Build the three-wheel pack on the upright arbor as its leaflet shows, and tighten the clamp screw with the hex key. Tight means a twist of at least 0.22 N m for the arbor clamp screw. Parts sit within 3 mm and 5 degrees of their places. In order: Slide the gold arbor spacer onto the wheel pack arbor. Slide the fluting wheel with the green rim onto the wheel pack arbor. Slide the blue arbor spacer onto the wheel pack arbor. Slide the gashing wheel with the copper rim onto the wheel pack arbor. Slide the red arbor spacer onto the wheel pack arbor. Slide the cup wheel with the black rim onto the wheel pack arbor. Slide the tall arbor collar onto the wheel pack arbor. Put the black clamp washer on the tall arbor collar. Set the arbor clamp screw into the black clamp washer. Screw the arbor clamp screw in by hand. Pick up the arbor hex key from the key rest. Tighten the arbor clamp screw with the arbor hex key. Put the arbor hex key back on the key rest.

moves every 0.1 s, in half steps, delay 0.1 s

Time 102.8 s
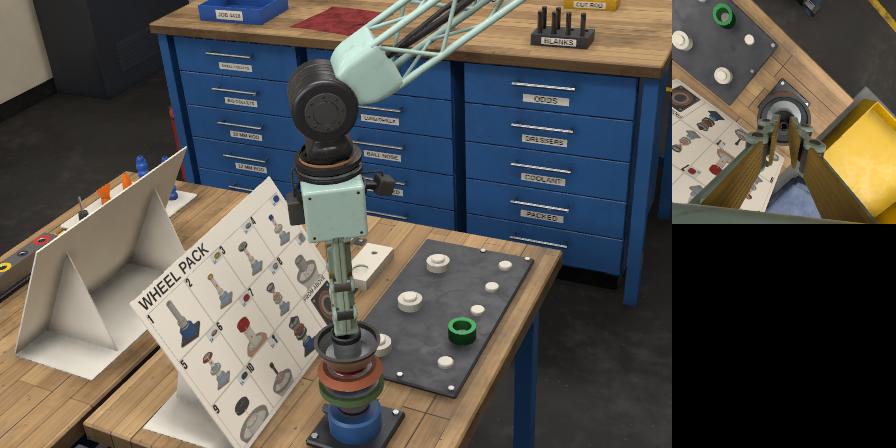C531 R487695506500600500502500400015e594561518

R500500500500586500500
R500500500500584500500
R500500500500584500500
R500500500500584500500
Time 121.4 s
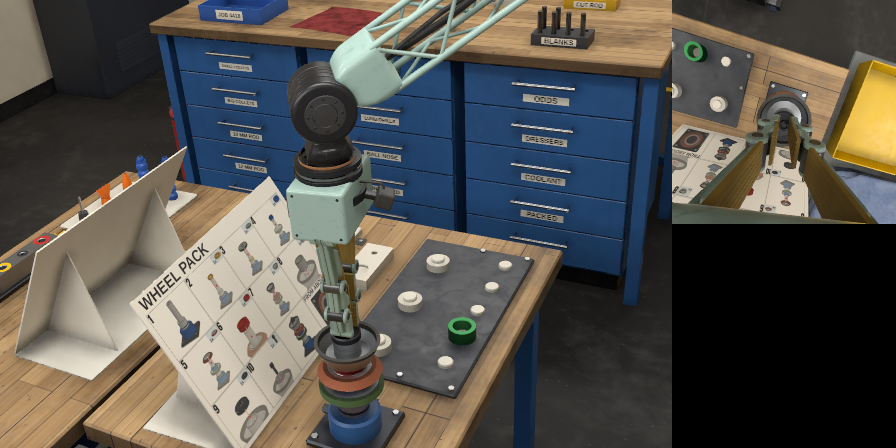C531 R487695506500600500460500408015e593561518

R500500500500584500500
R500500500500584500500
R500500500500584500500
R500500500500586500500
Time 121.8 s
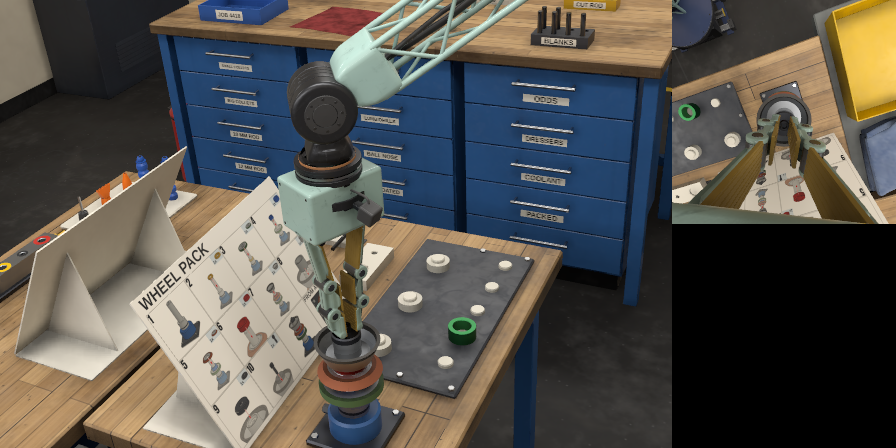C531 R487696506500600500414500448015e593561518

R500500500500586500500
R500500500500586500500
R500500500500584500500
R500500500500584500500
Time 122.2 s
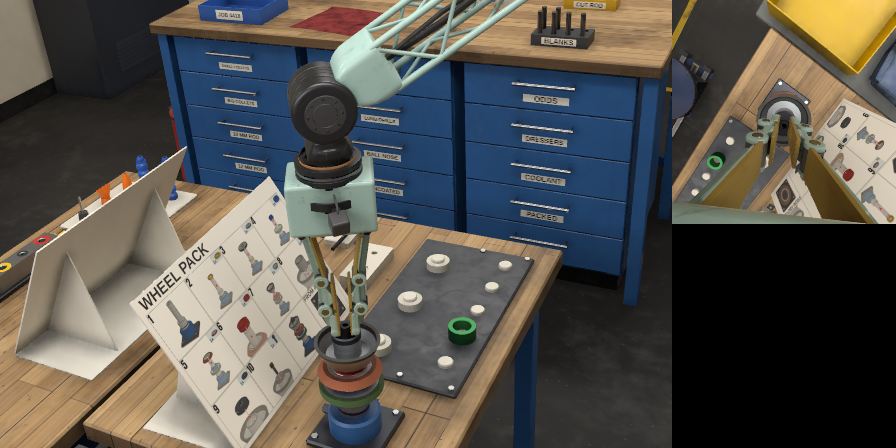C531 R487696506500600500400500509015e593561518

R500500500500584500500
R500500500500586500500
R500500500500586500500
R500500500500584500500
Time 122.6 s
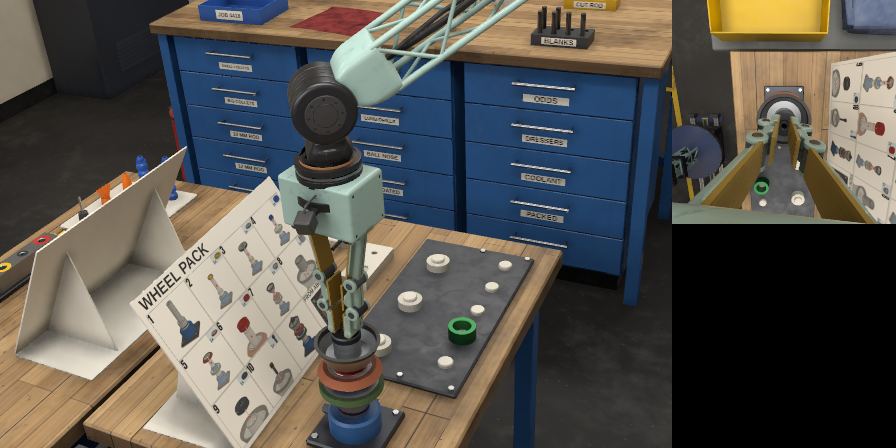C531 R487696506500600500424500565015e593561518

R500500500500578500510
R500500500500550500508
R500500500500520500500
hold
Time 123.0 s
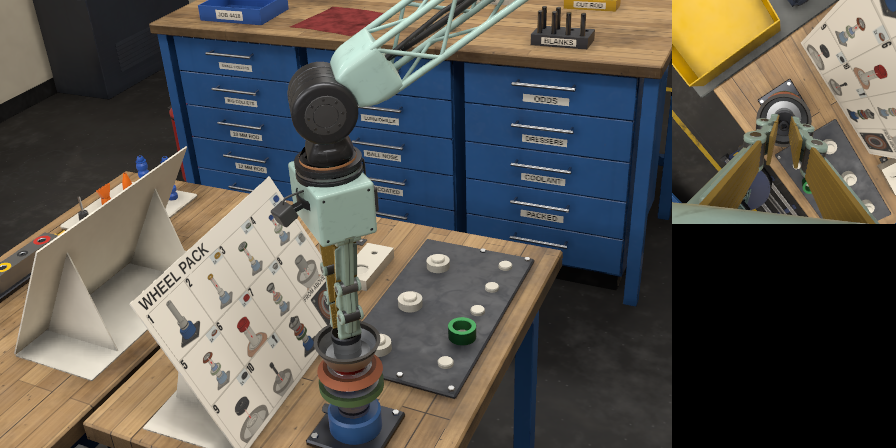C531 R487696506500600500466500594025e593561518

R500500500500494500500
R500500500500464500500
R500500500500432500500
R500500500500416500500
